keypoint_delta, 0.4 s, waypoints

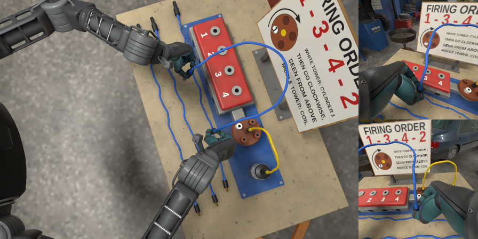R 112 889 93, -20 82 54, 98 21 3, 4, tips 17 34 124, 16 60 125, 7 45 62, -10 44 56. L 35 886 287, 31 85 -42, -57 -19 -80, 7, tips 14 -32 124, 16 -62 125, 7 -45 63, -10 -43 56. Base. Camera 1956, 0 99 15, 100 0 0

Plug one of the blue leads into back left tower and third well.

R567527524528503507520496507t499525490i505475489r500500500 L565521521521498511514493500t503474490i504527488r500500500 B500500500
